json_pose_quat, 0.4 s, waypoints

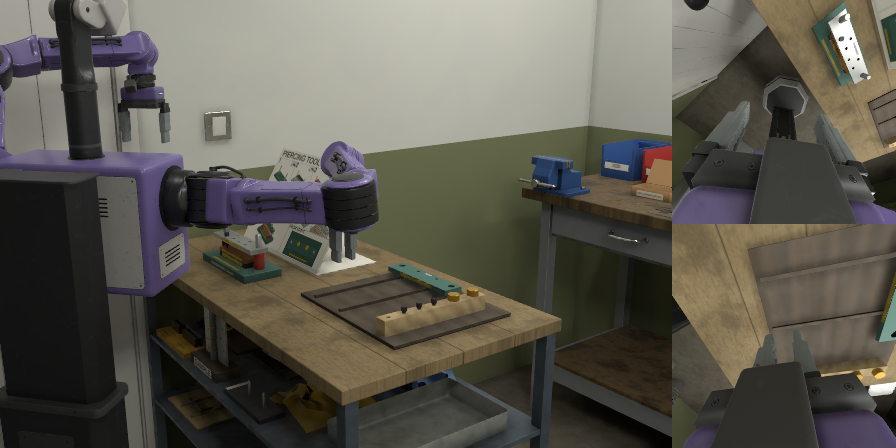R 329 -440 129, 1 0 -100, 73 -68 1, 26. L 460 89 361, 0 0 -100, 0 -100 0, 94. Base. Camera -1212 -800 621, 94 23 -26, 23 -97 -1
{"right": {"position": [0.329, -0.440, 0.129], "rotation": [0.001, 0.917, 0.400, 0.005], "gripper": 0.026}, "left": {"position": [0.460, 0.089, 0.361], "rotation": [0.000, 1.000, 0.000, 0.000], "gripper": 0.094}, "base": [0.000, 0.000, 0.000]}

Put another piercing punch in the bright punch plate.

{"right": {"position": [0.233, -0.578, 0.109], "rotation": [0.001, 0.917, 0.400, 0.001]}, "left": {"position": [0.461, 0.090, 0.361]}}
